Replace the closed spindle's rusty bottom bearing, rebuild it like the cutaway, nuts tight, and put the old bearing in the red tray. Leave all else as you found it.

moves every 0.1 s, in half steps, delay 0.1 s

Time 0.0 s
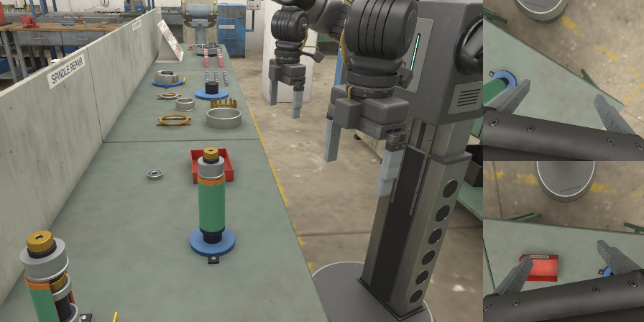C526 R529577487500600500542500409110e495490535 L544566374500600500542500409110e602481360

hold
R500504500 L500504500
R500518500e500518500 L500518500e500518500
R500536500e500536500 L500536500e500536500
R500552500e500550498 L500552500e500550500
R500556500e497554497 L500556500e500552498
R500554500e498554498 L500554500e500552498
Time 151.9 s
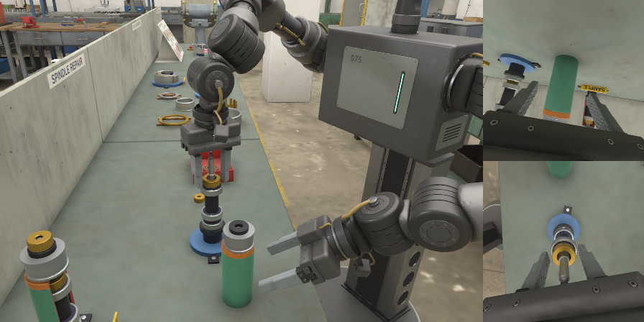C526 R485594415500600500419500441050e501506476 L512612373420557516480500402084e621551336

R500500502500380500500
R500500502500380500500e510486500
R500498502500384500500
R500498500500392500500
R500498500500402500500
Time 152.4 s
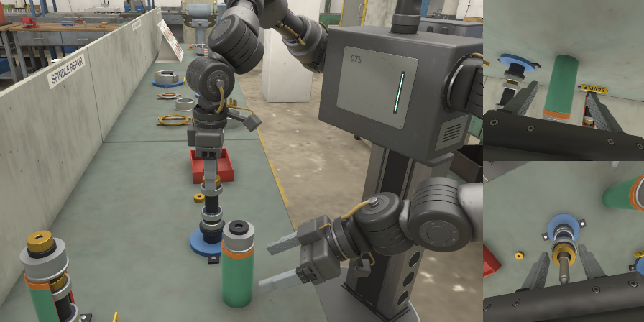C526 R485594415500600500516500401050e504502476 L512612373420557516480500402084e621551336

R500500500500420500500
R500500500500454500500
hold
hold
R498500502500500500460
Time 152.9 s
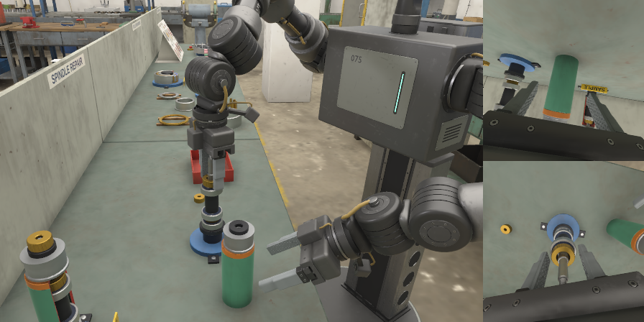C526 R485594415500600500551500414050e507499475 L512612373420557516480500402084e621551336

R498500502500500500460
R500500500500500500460
R500500500500502500490
R500500500500518500490
R500500500500560500490
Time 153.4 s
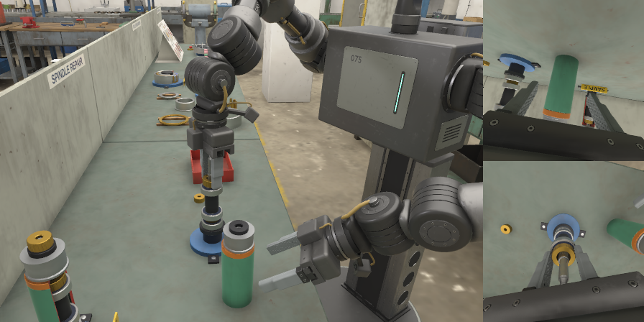C526 R485594415500600500548500412037e507499475 L512612373420557516480500402084e621551336

R500500500500598500500
R500500500500614500500
R500500500500618500500e472532502
R500500500500618500500e467542501
R500500502500618500500
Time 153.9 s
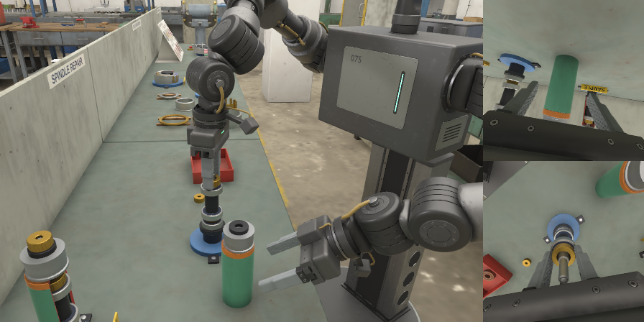C526 R485594415500600500468500405037e503504476 L512612373420557516480500402084e621551336

R500500502500620500500
R500500502500620500500
R500500502500618500500
R500500502500618500500e494512499
R500500502500618500500e498504500
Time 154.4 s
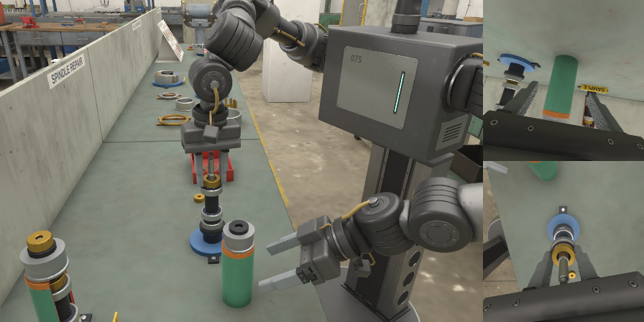C526 R485594415500600500402500479037e498512476 L512612373420557516480500402084e621551336

R500500502500618500500e500498502
R502500502500618500500e500498502
R502500502500618500500e500498502
R502500502500618500500e499500504
R502500502500618500500e498502502
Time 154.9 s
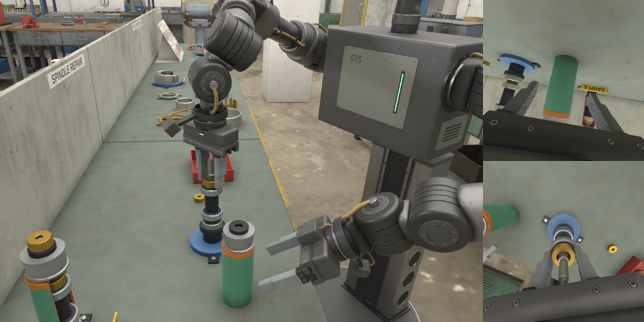C526 R485594415500600500431500572037e498512475 L511612373420557516480500402084e621551336

R502500502500618500500e498500502
R502500502500620500500e500496502
R502500502500618500500e500496502
R502500502500618500500e500498502
R502500502500618500500e500500500
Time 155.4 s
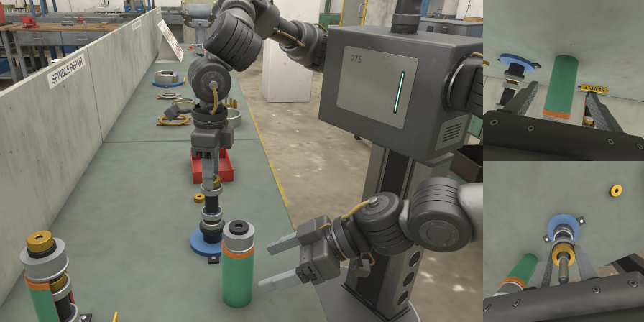C526 R485594415500600500535500594037e498512476 L512612373420557516480500402084e621551336

R502500502500618500500e500500500
R502500502500618500500e500500500
R502500502500618500500e500500500
R502500502500618500500e500500498
R502500500500618500500e500500500
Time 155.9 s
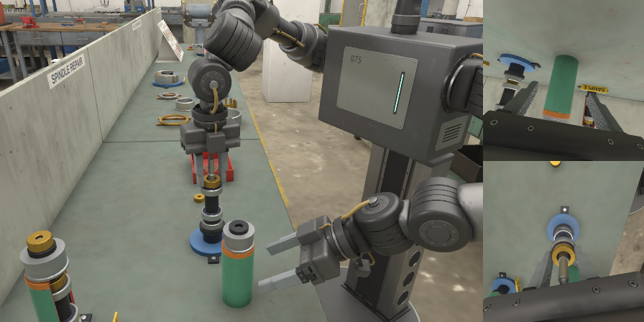C526 R485594415500600500596500529037e498512476 L512612373420557516480500402084e621551336

R502500500500620500500e500500500
R502500500500618500500e500502498
R500500500500618500500
R500500500500612500500e498506498
R500500500500598500500
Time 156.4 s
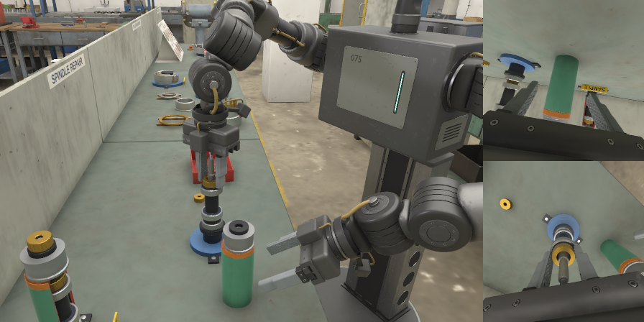C526 R485594415500600500575500434037e497513476 L512612373420557516480500402084e621551336

R500500500500582500500
R500500500500568500500e488536494
R500500500500544500500
hold
hold
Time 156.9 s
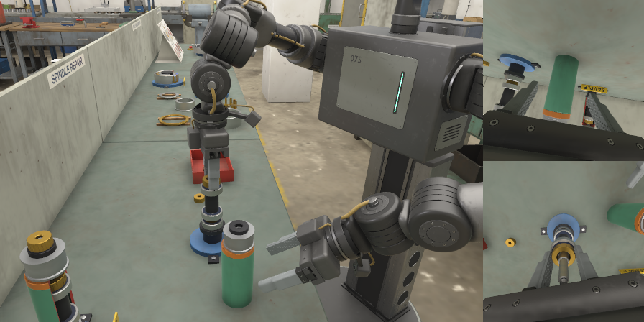C526 R485594415500600500526500404037e495518475 L511612373420557516480500402084e621551336

hold
R500500502500500500513
hold
hold
R500498500
R500498500500498500500
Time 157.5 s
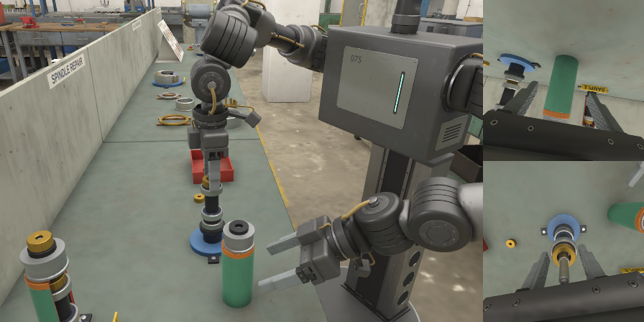C526 R485594415500600500526500403050e495518475 L512612373420557516480500402084e621551336

R500500498500470500500e506486501
R500500500500428500500e513466503
R500498502500394500500
R500498502500384500500
R500500500500382500500
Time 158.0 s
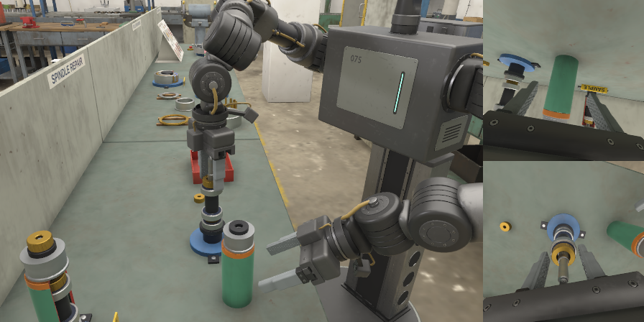C526 R485594415500600500563500422050e497513476 L512612373420557516480500402084e621551336

R500502500500382500500
R500500500500380500500
R500498500500382500500e518470500
R502498502500382500500e514478499
R500498502500382500500e506490501
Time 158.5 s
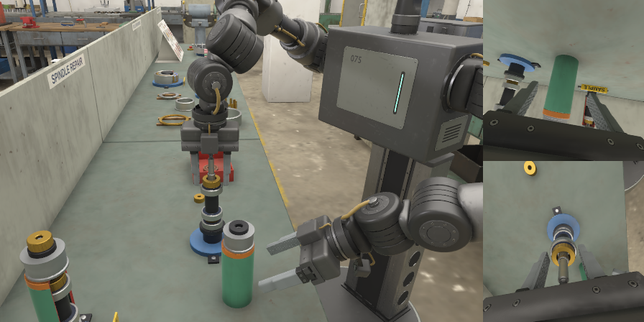C526 R485594415500600500597500523050e501506476 L512612373420557516480500402084e621551336

R500500500500382500500e500500500
R498500500500382500500e500500500
R500500500500380500500e500500500
R500500502500382500500e500500500
R500500500500382500500e500498502
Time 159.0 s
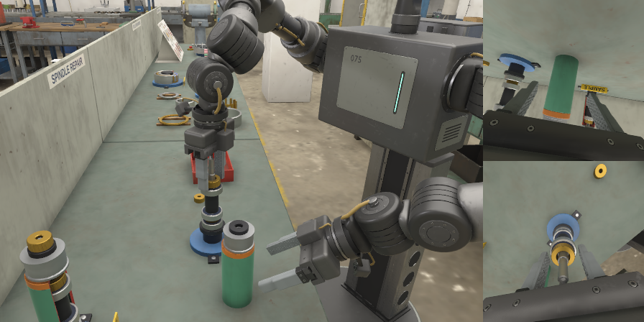C526 R485594415500600500541500591050e501506476 L512612373420557516480500402084e621551336

R500500500500382500500e502498500
R500500500500382500500e500500500
R500500500500380500500e498500502
R500500500500380500500e497502503
R500500500500382500500e498500502
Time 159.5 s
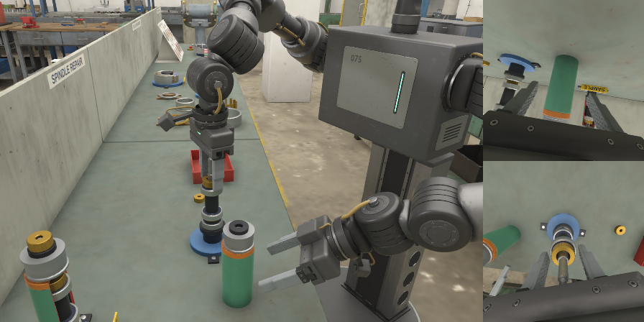C526 R485594415500600500435500576050e501506476 L512612373420557516480500402084e621551336

R500500500500382500500e500498502
R500500500500382500500e500498502
R502498500500380500500e500498502
R500498500500380500500e500500502
R500500500500380500500e498502500
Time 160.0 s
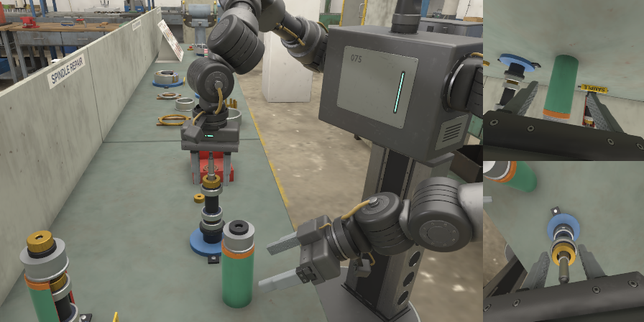C526 R485594415500600500401500484050e501506476 L512612373420557516480500402084e621551336

R500500500500382500500e498502500
R500500500500382500500e500498500
R500500502500382500500e502496502
R500500502500382500500
R500500502500382500500
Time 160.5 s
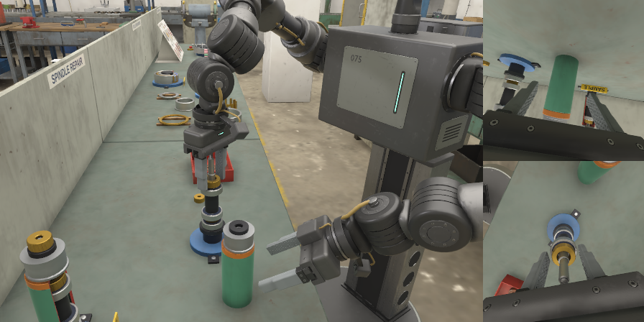C526 R485594415500600500453500412050e501506476 L512612373420557516480500402084e621551336

R500498500500388500500
R500498500500400500500
R500500500500412500500e527476494
R500500500500442500500
R500498500500476500500
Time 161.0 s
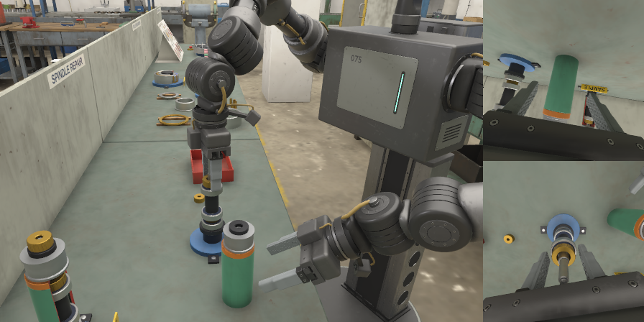C526 R485594415500600500541500409050e506501475 L512612373420557516480500402084e621551336

hold
R498500502500502500460
R500500502500502500460
R500500500500500500460
R500500500500500500461
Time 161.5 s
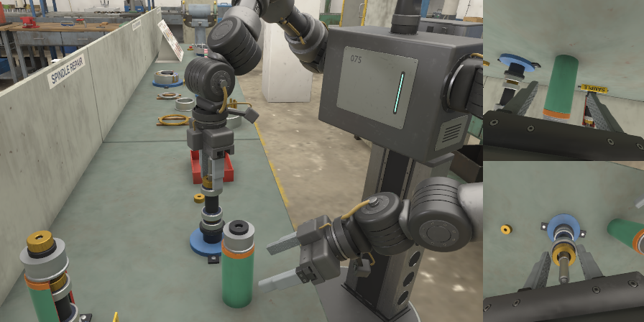C526 R485594415500600500550500414039e507499475 L512612373420557516480500402084e621551336

R500500500500506500500
R500500500500542500500
R500500500500584500500
R500500500500612500500
R500500500500618500500e472528504
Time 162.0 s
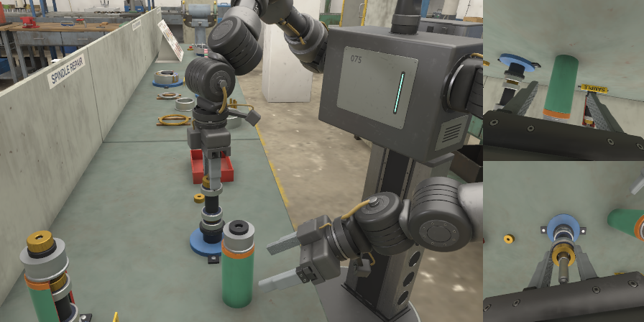C526 R485594415500600500516500401036e505502476 L512612373420557516480500402084e621551336

R500500500500618500500e467540501
R500500502500618500500
R500500502500618500500
R500500502500618500500
R500500502500618500500
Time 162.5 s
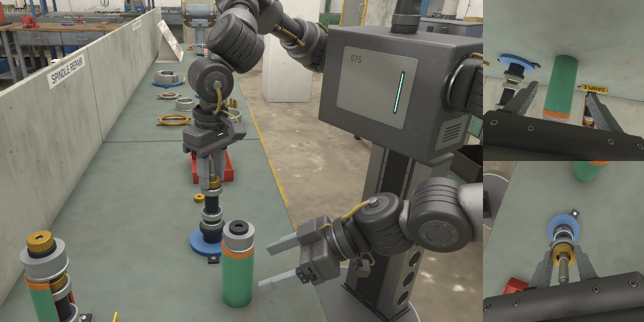C526 R485594415500600500431500428036e499508476 L512612373420557516480500402084e621551336

R500500502500618500500e493516497
R500500502500618500500e496508501
R501500504500618500500e498502500
R501500504500618500500e498502500
R503500503500618500500e498500502
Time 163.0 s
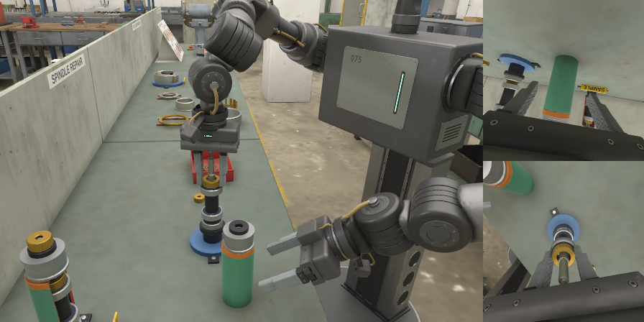C526 R485594415500600500402500521036e498512476 L512612373420557516480500402084e621551336

R503500503500618500500e500500500
R503500503500618500500e500498500
R503500503500618500500e498500502
R502500502500618500500e500502500
R502500502500618500500e500502500
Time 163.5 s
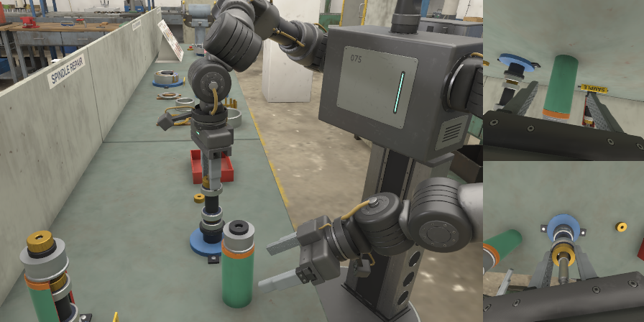C526 R484594415500600500477500597036e498513476 L512612373420557516480500402084e621551336

R502500502500618500500e500498502
R502500502500616500500e501494504
R502500502500618500500e500496502
R502500502500620500500e500500500
R502500502500618500500e500500500
